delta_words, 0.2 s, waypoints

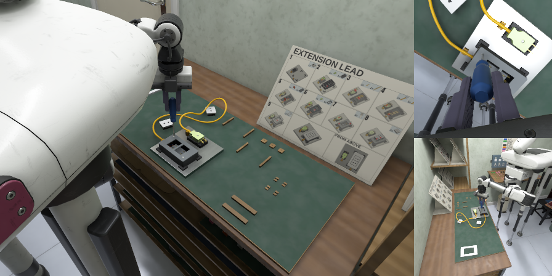R -90 465 682, -2 100 3, 100 2 6, 22. Base. Camera 636, 2 65 76, 100 -2 0

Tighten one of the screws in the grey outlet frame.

R left 1 down 7 away 1 tipnear 1 cw 32 close 9 B500500500
